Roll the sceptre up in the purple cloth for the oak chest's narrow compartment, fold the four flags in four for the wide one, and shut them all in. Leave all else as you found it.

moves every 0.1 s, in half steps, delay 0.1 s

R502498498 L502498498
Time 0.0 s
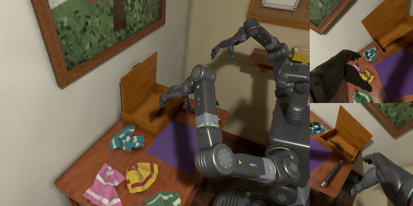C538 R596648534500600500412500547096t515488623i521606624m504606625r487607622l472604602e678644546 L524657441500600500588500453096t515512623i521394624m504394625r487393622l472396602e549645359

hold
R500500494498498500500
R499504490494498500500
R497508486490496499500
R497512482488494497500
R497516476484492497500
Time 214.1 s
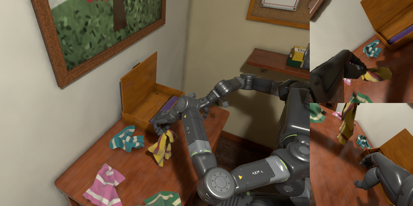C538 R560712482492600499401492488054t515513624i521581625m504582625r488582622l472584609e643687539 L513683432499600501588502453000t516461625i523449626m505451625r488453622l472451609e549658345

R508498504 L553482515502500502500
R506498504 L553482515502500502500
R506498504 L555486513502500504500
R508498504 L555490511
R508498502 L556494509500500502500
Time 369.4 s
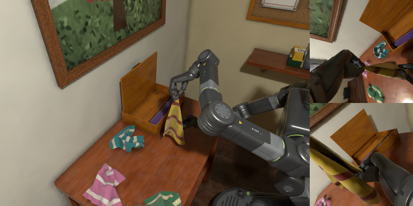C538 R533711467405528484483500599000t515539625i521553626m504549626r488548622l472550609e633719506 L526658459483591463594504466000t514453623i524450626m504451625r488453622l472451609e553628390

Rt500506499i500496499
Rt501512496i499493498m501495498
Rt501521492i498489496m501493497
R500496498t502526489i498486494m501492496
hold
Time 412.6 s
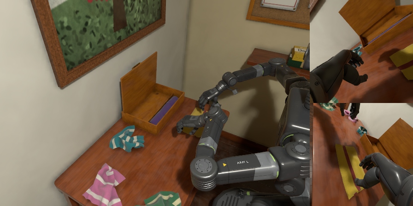C538 R582725520487599494407486467044t515518624i521576625m504576625r487577622l473579609e685670552 L541712458484598509587518454036t515479624i521427625m504427625r487427622l473425609e546674366

R479508483506466496500 L448486461498500496500e503480450
R479508483506466496500 L448486461
R479508481504464494500 L448486461498500498500
R479508481504464494500 L448486461498500496500
R481506481504466496500 L448486463498500496500
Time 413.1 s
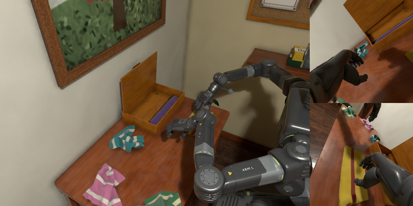C538 R577728516493600495422492438044t515518624i521576625m504576625r487577622l473579609e672672552 L527709448487599507588515454036t515479624i521427625m504427625r487427622l473425609e547670354

R481508481506466496500 L448486461498500496500
R479508481506464496500 L448486461498500496500
R479508483504466496500 L450488463
R485506485504472496500 L458490469498500498500
R491504489504480496500e467496490 L471492478
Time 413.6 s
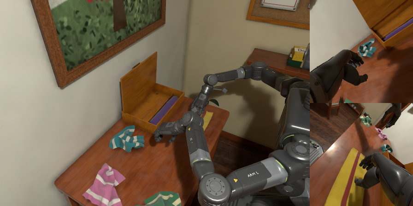C538 R571731511498600498445498416044t515518624i521576625m504576625r487577622l473579609e658675549 L514706438491599505588510454036t515479624i521427625m504427625r487427622l473425609e549668345

R496500496502490498500 L487494487
hold
R502498498
hold
hold
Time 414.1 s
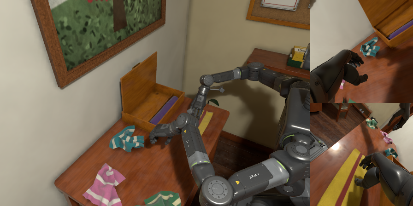C538 R570732510500600500453500412044t515518624i521576625m504576625r487577622l473579609e653675547 L509705435492600504588509453036t515479624i521427625m504427625r487427622l473425609e550667343

L502498500
R502498500
R504500502 L504498502
hold
R502498500
hold
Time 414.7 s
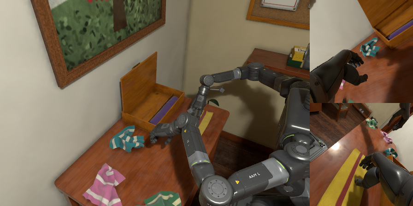C538 R570732510500600500453500412044t515518624i521576625m504576625r487577622l473579609e654675547 L510705435492600504588509453036t515479624i521427625m504427625r487427622l473425609e550668344

hold
R502504498
R502514500
R502524500
R500528498
R500530498
R502530498
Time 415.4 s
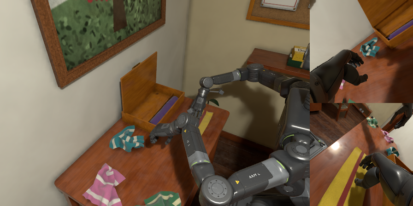C538 R570736510500600500453500412044t515518624i521576625m504576625r487577622l473579609e653677547 L510705435492600504588509453036t515479624i521427625m504427625r487427622l473425609e550668344

R502526500
R502518500
hold
hold
hold
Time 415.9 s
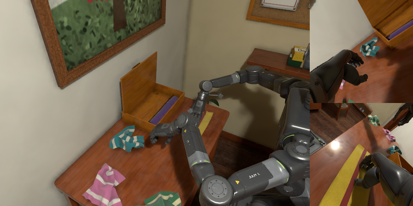C538 R570742510500600500453500412044t515518624i521576625m504576625r487577622l473579609e653680546 L510705435492600504588509453036t515479624i521427625m504427625r487427622l473425609e550667344

Rt500503500i500497500m500498500r500497500l500497500
Rt500505500i500495500m500496500r500494500l500495500
Rm500496500l500495500
Rt500505500i500495500m500496500r500494500l500495500
R502504498t500505500i500495500m500496500r500494500l500495500
Ri500495500m500496500r500494500l500495500
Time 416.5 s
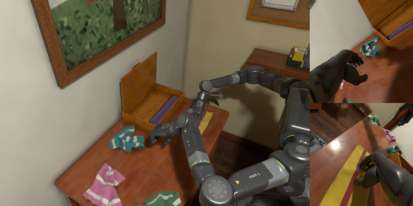C538 R570742510500600500453500412037t515520624i521572625m504572625r487571622l473573609e653680546 L510705435492600504588509453036t515479624i521427625m504427625r487427622l473425609e550668344

Rt500505500i500494500m500496500r500494500l500495500
Rt500506500i500494500m500496500r500494500l500495500
Ri500494500m500496501r500494500l500495500
Rt500506500i500494500m500496501r500494500l500495500
Rt500507500i500494500m500495500r500494500l500495500
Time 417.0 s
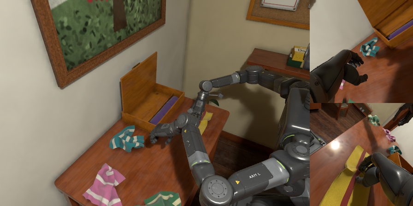C538 R570742510500600500453500412026t515525625i521564626m504566625r487561622l473566609e653680546 L510705435492600504588509453036t515479624i521427625m504427625r487427622l473425609e550668344

Rt500507500i500494500m500494500r500494500l500495500
Rt500507500i500493500m500494500r500494500l500495500
Rt500508500i500493500m500495500r500494500l500495500
Rt500508499i500493499m500494499r500494499l500495500
Rt500509499i500492499m500494500r500495499l500495500
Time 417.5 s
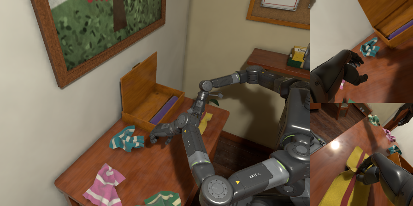C538 R569742510500600500453500412011t515531625i521556626m504558626r487552622l472558609e653680546 L510705435492600504588509453036t515479624i521427625m504427625r487427622l473425609e550668344

Rt500504499i500493498m500495500l500495500
Rm500495500l500495500
Rm500494500l500496500
Rt501509498i500497499m500499499
Rt502517495i499493497m500498498
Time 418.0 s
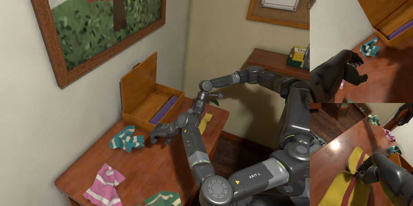C538 R569742510500600500453500412003t514533625i521551626m504550626r487547621l472550609e653680546 L510705435492600504588509453036t515479624i521427625m504427625r487427622l473425609e550668344

Rt503526491i499489495m501496496
Rt503527490i498487495
hold
hold
Ri500486494
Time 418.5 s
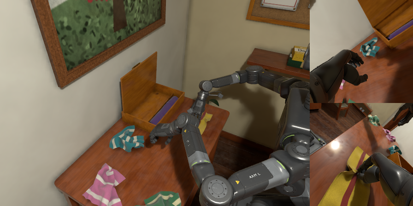C538 R570742510500600500453500412000t514537625i520552626m505551625r487547621l472549609e653680546 L510705435492600504588509453036t515479624i521427625m504427625r487427622l473425609e550668344

hold
hold
hold
hold
R504504498
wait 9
R502496498
R504486498
R502472498m500493497
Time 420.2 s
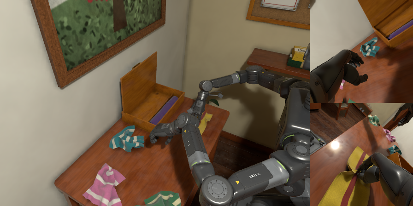C538 R570742510500600500453500412000t514537625i521552626m505552625r487548621l472549609e653680546 L510705435492600504588509453036t515479624i521427625m504427625r487427622l473425609e550668344

R502462500
R502458500e502476506
R500456500
R500458500
R498458500
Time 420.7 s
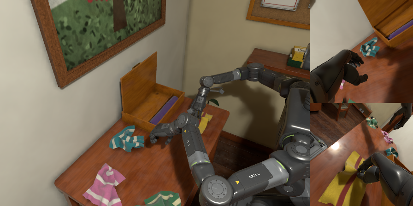C538 R570733510500600500453500412000t514537625i521551626m504552626r487547621l472549609e653675547 L510705435492600504588509453036t515479624i521427625m504427625r487427622l473425609e550668344

R498458502
R498458500
R498460500 L502498498
R498458502
R498460502
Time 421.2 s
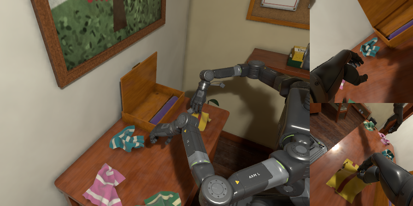C538 R569722511500600500453500412000t514537625i521551626m504552626r487547621l472549609e653671548 L510705435492600504588509453036t515479624i521427625m504427625r487427622l473425609e550668344

R498458502
R498458500
R498458500e494478500
R498458502e494476500
R498460502
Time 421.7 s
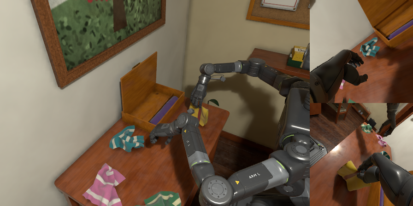C538 R568712511500600500453500412000t514537625i521551626m504552626r487547621l472549609e652667548 L510705435492600504588509453036t515479624i521427625m504427625r487427622l473425609e550668343

R500468502
R500476500
R500486500
hold
hold
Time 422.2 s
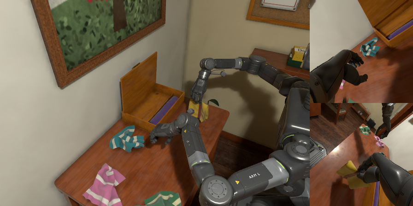C538 R567705512500600500453500412000t514537625i521551626m504552626r487547621l472549609e651664548 L510705435492600504588509453036t515479624i521427625m504427625r487427622l473425609e550668343

hold
hold
hold
hold
hold
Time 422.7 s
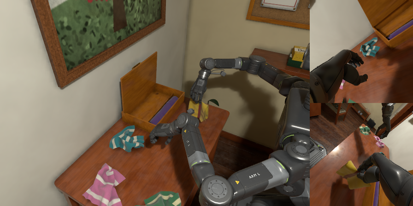C538 R567705512500600500453500412000t514537625i521551626m504552626r487547621l472549609e651664548 L510705435492600504588509453036t515479624i521427625m504427625r487427622l473425609e550668343

hold
hold
hold
hold
hold
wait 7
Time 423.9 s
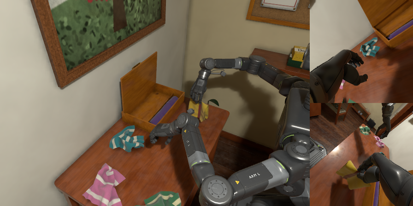C538 R567705512500600500453500412000t514537625i521551626m504552626r487547621l472549609e651664548 L510705435492600504588509453036t515479624i521427625m504427625r487427622l473425609e550668343

hold
hold
hold
hold
R502496498 L502496500
Re500502502 Le498496502
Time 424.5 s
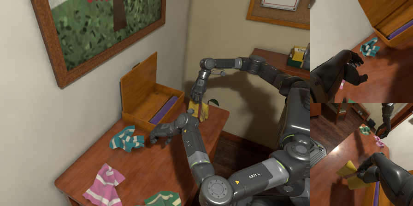C538 R567705512500600500453500412000t514537625i521551626m504552626r487547621l472549609e651664548 L510705435492600504588509453036t515479624i521427625m504427625r487427622l473425609e550668343

Re498508504 L502494498e496502502
R502496500e498516504 Le494514502
Re496520506 Le492520504
Re496522508 Le490522503
Re494526508 Le488528505
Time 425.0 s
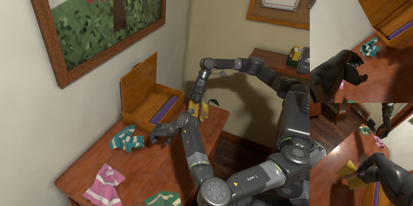C538 R567705511500600500453500412000t514537625i521551626m504552626r487547621l472549609e650666549 L510705435492600504588509454036t515479624i521427625m504427625r487427622l473425609e549670343

Re494526508 Le488528505
Re492528507 Le488528507
Re492528507 Le488526507
R502498498e492524505 L502498500e488526507
Re494522506 Le490522507
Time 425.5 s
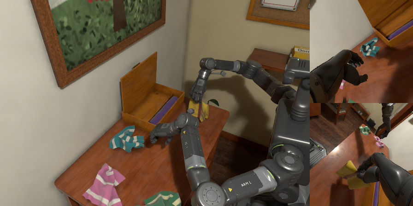C538 R567704511500600500453500412000t514537625i521551626m504552626r487547621l472549609e649673551 L510705435492600504588509454036t515479624i521427625m504427625r487427622l473425609e546677344

R502498500e494516504 L502498500e492516505
R502500500e496512502 L502500500e494512504
hold
hold
hold
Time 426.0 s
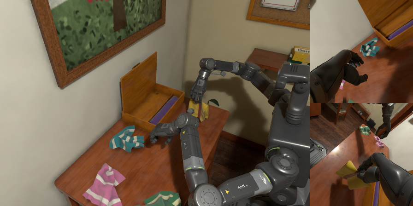C538 R567705511500600500453500412000t514537625i521551626m504552626r487547621l472549609e648677552 L510705435492600504588510453036t515479624i521427625m504427625r487427622l473425609e544681345

R498496504500506500500
R493490510498512502500
R487484517498520502500
R485480523498524502500 L502498498
R482480525498526504500
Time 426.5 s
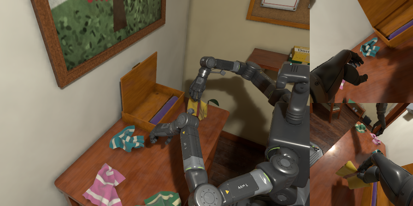C538 R565702514499600499444499417000t514537625i521551626m504552626r487547621l472549609e648677552 L510705435492600504588509453036t515479624i521427625m504427625r487427622l473425609e544681345

R481480523498528504500
R481480523498530504500
R481480523496528504500
R480482525498528504500
R480484525498528502500
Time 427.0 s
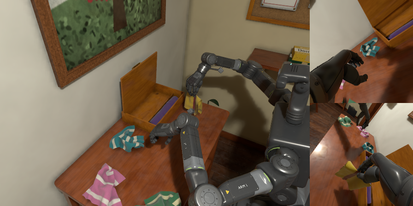C538 R559698521496600496425494435000t514537625i521551626m504552626r487547621l472549609e650675552 L510705435492600504588509453036t515479624i521427625m504427625r487427622l473425609e544681345

R478486525498528504500
R476488525498528506500e504490500
R474490526500528506500e504490500
R474490528500528506500e498492498
R472492526500528506500e498496498
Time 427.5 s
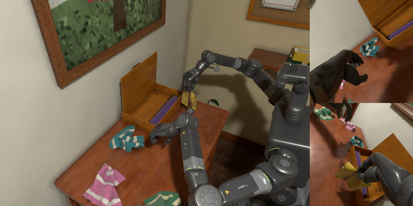C538 R552695528491600496411490456000t514537625i521551626m504552626r487547621l472549609e650672552 L510705435492600504588509453036t515479624i521427625m504427625r487427622l473425609e544681345

R472494526500528508500e496494498
R474500526500528506500
R472494526500528506500
R472496526500526506500
R472496526500526508500
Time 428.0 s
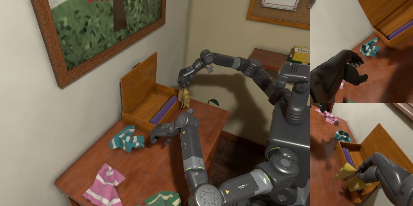C538 R544694535485599498403485480000t514538625i521551626m504552626r487547621l472549609e649671552 L510705435492600504588509453036t515479624i521427625m504427625r487427622l473425609e544681345

R472496526500528506500
R472494526500528506500
R472496526500528506500
R472496526500528506500
R472498524502528506500
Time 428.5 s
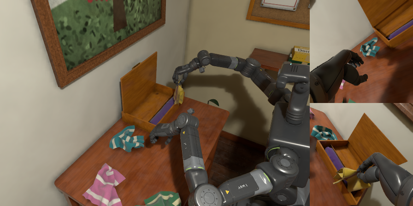C538 R536694543480598502402480505000t514538625i521551626m504553626r487547621l472549609e646670550 L510705435492600504588509453036t515479624i521427625m504427625r487427622l473425609e544681345

R472498524502528508500e479488491
R468500528501526510500
R462500530503524512500
R458508531505524512500
R456510531505524514500
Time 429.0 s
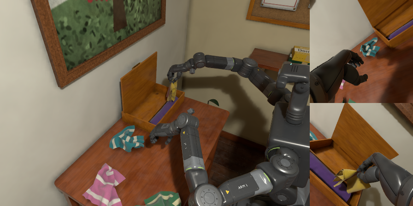C538 R527694551473596509408472527000t514538625i521551626m504553626r487547621l472549609e640669548 L510705435492600504588509453036t515479624i521427625m504427625r487427622l473425609e544681345

R454512531507524516500
R454514529507524516500
R454516529507520516500
R456520527507516516500e461514480
R458528527509510517500e467522482
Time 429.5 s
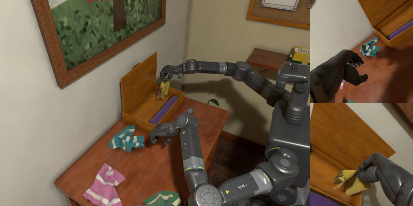C538 R513698559463591520420458543000t514538625i521551626m504553626r487547621l472549609e631672544 L510705435492600504588509453036t515479624i521427625m504427625r487427622l473425609e544681345

R458532525511504517500
R467532522509500515500
R475520514507500512500
R490510507
R498502502
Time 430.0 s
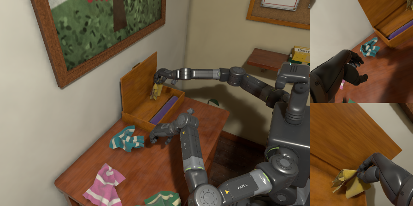C538 R504706565453584527427446542000t514538625i521551626m504553626r487547621l472549609e624679540 L510705435492600504588509453036t515479624i521427625m504427625r487427622l473425609e544681345

hold
hold
hold
hold
hold
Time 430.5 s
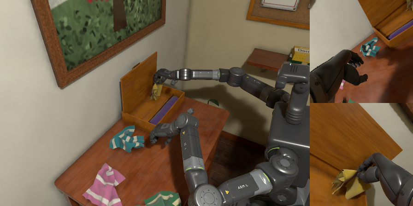C538 R503706566453584528427446542000t514538625i521551626m504553626r487547621l472549609e623680539 L510705435492600504588509453036t515479624i521427625m504427625r487427622l473425609e544681345

hold
hold
hold
hold
hold
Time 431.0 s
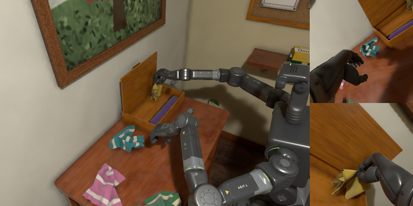C538 R503706565453584528427446542000t514538625i521551626m504553626r487547621l472549609e623680539 L510705435492600504588509453036t515479624i521427625m504427625r487427622l473425609e544681345

hold
hold
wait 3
R506494498498500496500
R508490496495500492500
R512484493491500485500
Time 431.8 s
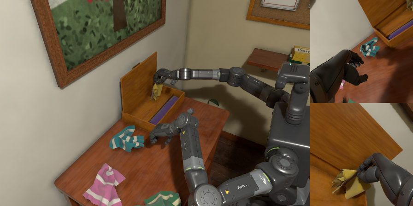C538 R504705565455585527426447542000t514538625i521551626m504553626r487547621l472549609e623679540 L510705435492600504588509453036t515479624i521427625m504427625r487427622l473425609e544681345

R517482491489500481500
R517482491489500479500
R517482491487500479500
R519484489487500477500
R519486489487500477500
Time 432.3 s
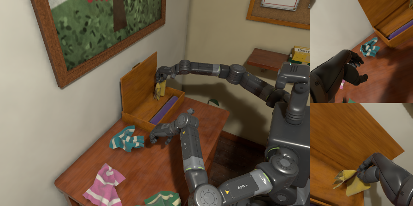C538 R508702563470594517419465547000t514538625i521551626m504553626r487547621l472549609e621674537 L510705435492600504588509453036t515479624i521427625m504427625r487427622l473425609e544681345

R521490489487500479500
R521490487487500479500
R523492489487500479500
R523494487489500479500
R521496489491500483500
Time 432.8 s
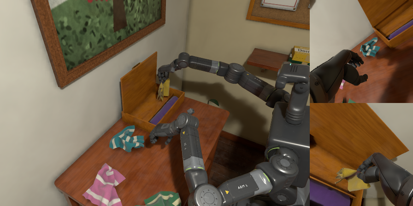C538 R513700560489599506414488550000t514538625i521551626m504553626r487547621l472549609e617669533 L510705435492600504588509453036t515479624i521427625m504427625r487427622l473425609e544681345

R515494491493500488500
R510496497496500494500
hold
hold
hold
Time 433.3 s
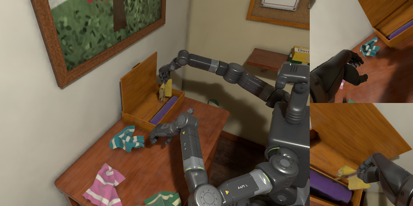C538 R516700558497600502413496550000t514538625i521551626m504553626r487547621l472549609e615668531 L510705435492600504588509453036t515479624i521427625m504427625r487427622l473425609e544681345

hold
hold
R504498498
hold
hold
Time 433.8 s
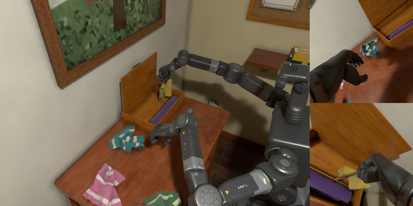C538 R516700558497600502413496550000t514538625i521551626m504553626r487547621l472549609e615668531 L510705435492600504588509453036t515479624i521427625m504427625r487427622l473425609e544681345

hold
hold
hold
hold
hold
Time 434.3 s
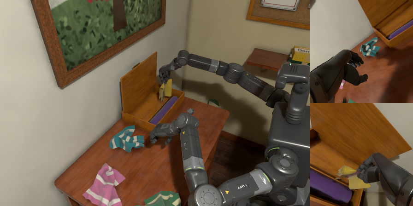C538 R516700558497600502413496550000t514538625i521551626m504553626r487547621l472549609e615668531 L510705435492600504588509453036t515479624i521427625m504427625r487427622l473425609e544681345

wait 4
R504504500
R502514500500498500500
R502526500500496502500e502506506
R500530502500496502500e504512504
R500532504502496502500
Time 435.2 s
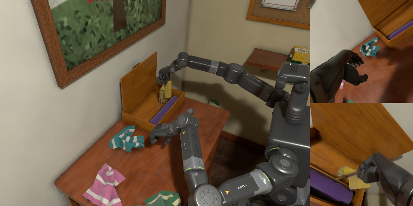C538 R516704558496600502412496548000t514538625i521551626m504553626r487547621l472549609e616669532 L510705435492600504588509453036t515479624i521427625m504427625r487427622l473425609e544681345

R496534504502496504500
R492534505504498508500
R490530507507500512500
R488528507507500514500
R485526511507500514500
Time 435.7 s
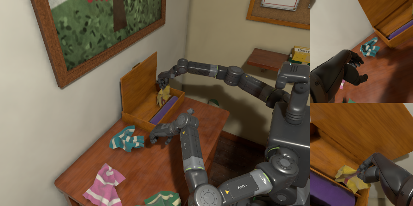C538 R513713560489599506412488546000t514538625i521551626m504553626r487547621l472549609e617674534 L510705435492600504588509453036t515479624i521427625m504427625r487427622l473425609e544681345

R483526511507500514500
R481526511509500515500
R481526511509500517500
R481524511507500516500
R485526511507500514500
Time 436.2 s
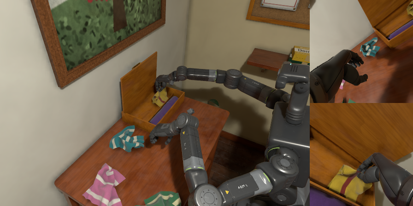C538 R507720563476596513415473545000t514538625i521551626m504553626r487547621l472549609e618680535 L510705435492600504588509453036t515479624i521427625m504427625r487427622l473425609e544681345

R483526509507500512500
R483528509507500512500
R485528509507500512500
R487530511505502512500
R487528509505500512500
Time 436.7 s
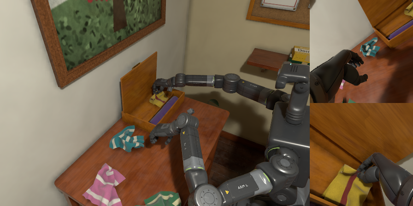C538 R502728566466592519418461543000t514538625i521551626m504553626r487547621l472549609e616687533 L510705435492600504588509453036t515479624i521427625m504427625r487427622l473425609e544681345

R490524505505500510500
R496516504504500506500
R500508500502500504500
hold
hold
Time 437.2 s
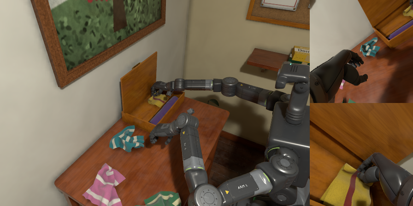C538 R499733568460589521421455541000t514538625i521551626m504553626r487547621l472549609e615692531 L510705435492600504588509453036t515479624i521427625m504427625r487427622l473425609e544681345

hold
hold
R502496500502500502500t503519493i499490496m500495497r500502501l500502500e496496498
R502496500504500504500t502508496i499499498m500501498r500508501l500506500e498498500
R502496500504500506500t502497499i499508499m500507499r500513500l500509500e502502502
R502496498502500506500t501494500i499512500m500508499r500512500l500512500
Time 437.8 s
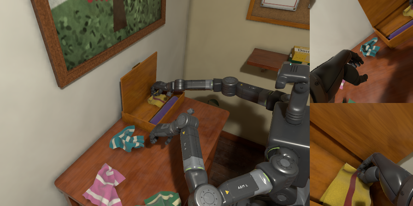C538 R499733568458588523422452541001t514538624i522553626m504555626r487552622l472553609e615691531 L510705435492600504588509453036t515479624i521427625m504427625r487427622l473425609e544681345

R502496500502500506500t501492501i500509500m500508500r500508500
Rt500495501i500505500m500504500l500506500
R504498500502500504500i500500499m500501500
Ri500499500
Rt500501500
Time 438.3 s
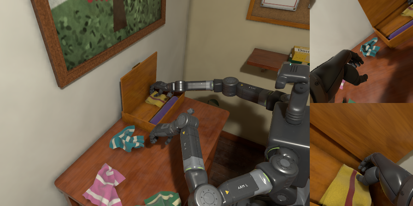C538 R499733568454586524424449540016t515531624i521562625m504562625r487562622l472564609e616692532 L510705435492600504588509453036t515479624i521427625m504427625r487427622l473425609e544681345

hold
hold
R502494498502500504500
R502488498506500506500
R504476498505500510500
R504464498505500510500
